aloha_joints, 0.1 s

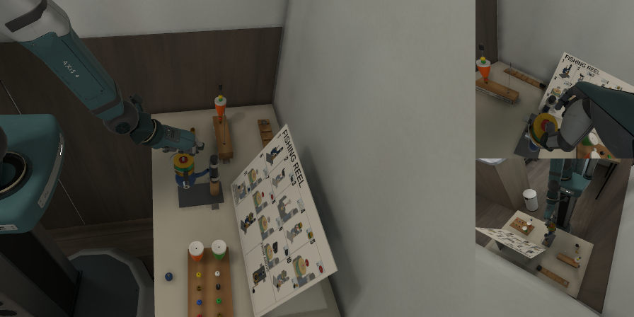R joints -15 16 145 -20 26, 450 136 215, 1 27 -96, 100 -9 -1, 18, tips 17 24 107, 17 69 108, 6 43 69. Torso joints 737. Base. Camera 527 -512 973, 7 63 -77, 100 -7 4
[-0.266, 0.286, 2.522, -0.353, 0.448, 0.18, 0.017, 0.024, 0.107, 0.017, 0.069, 0.108, 0.006, 0.043, 0.069, 0.737, 0.000, 0.000, 0.000]

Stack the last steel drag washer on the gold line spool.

[-0.266, 0.147, 2.513, -0.202, 0.448, 0.19, 0.018, 0.024, 0.107, 0.017, 0.070, 0.107, 0.006, 0.044, 0.073, 0.737, 0.000, 0.000, 0.000]
